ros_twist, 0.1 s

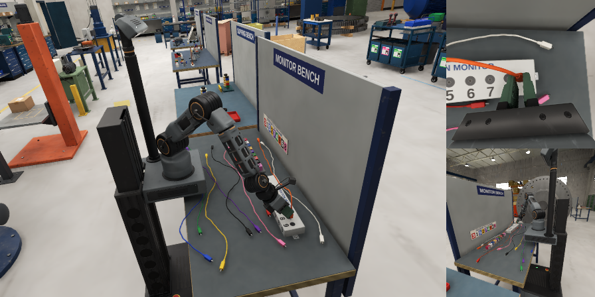R 470 -368 88, 61 -16 -78, 8 -96 26, 13. Base. Camera 135 -1137 853, 12 86 -49, 98 -18 -8

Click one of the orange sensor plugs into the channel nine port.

twist: {linear: {x: -0.001, y: -0.039, z: 0.014}, angular: {x: 0.60, y: -0.32, z: -0.10}}
gripper: {position: 0.000}
cmd_vel: {linear: {x: 0.000, y: 0.000}, angular: {z: 0.00}}
